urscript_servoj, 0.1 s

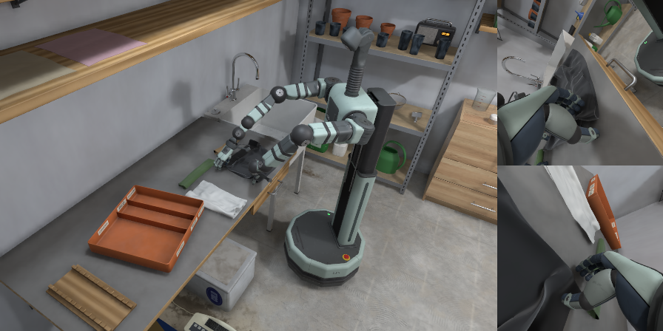R joints 91 -1 42 48 16 -6 -68, 678 -18 865, 17 -13 -98, 71 70 3, 45, tips 12 10 104, 18 68 105, 3 69 105, -10 69 102. L joints 103 15 15 76 -28 -38 -109, 516 101 865, 16 -13 -98, 38 92 -7, 46, tips 12 -10 105, 18 -68 105, 3 -68 105, -10 -69 102. Torso joints 782. Base. Camera 740 1450 2039, -11 -78 -62, -99 11 3
servoj([1.5823, -0.0113, 0.7284, 0.8300, 0.2813, -0.1121, -1.1878]) # right
rq_move(111) # right
set_thumb([0.012, 0.010, 0.104]) # right
set_index([0.018, 0.068, 0.105]) # right
set_middle([0.003, 0.069, 0.105]) # right
set_ring([-0.010, 0.069, 0.102]) # right
servoj([1.8001, 0.2660, 0.2664, 1.3197, -0.4856, -0.6697, -1.9069]) # left
rq_move(110) # left
set_thumb([0.012, -0.010, 0.105]) # left
set_index([0.018, -0.068, 0.105]) # left
set_middle([0.003, -0.068, 0.105]) # left
set_ring([-0.010, -0.069, 0.102]) # left
set_torso([0.782])
set_base([0.000, 0.000, 0.0000])

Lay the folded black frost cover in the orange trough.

servoj([1.5757, -0.0132, 0.7265, 0.8212, 0.2782, -0.1144, -1.1892]) # right
rq_move(110) # right
set_middle([0.004, 0.069, 0.105]) # right
servoj([1.7973, 0.2671, 0.2659, 1.3173, -0.4868, -0.6707, -1.9082]) # left
rq_move(109) # left
set_middle([0.003, -0.069, 0.105]) # left
set_base([0.000, 0.000, -0.0002])
